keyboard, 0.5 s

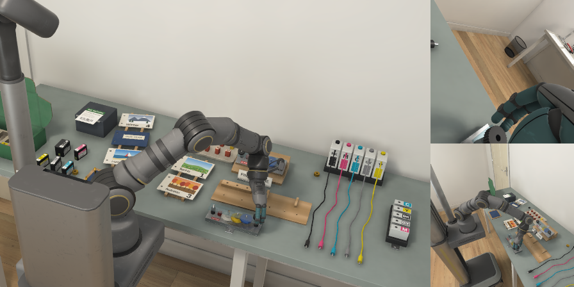R 208 1112 1248, 0 100 1, -1 1 -100, 30, tips 13 18 104, 20 60 106, 5 61 105. Base. Camera 1166, 4 56 83, 100 -7 0

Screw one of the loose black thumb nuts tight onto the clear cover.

> w1 q57 x1 middle 0 -2 0
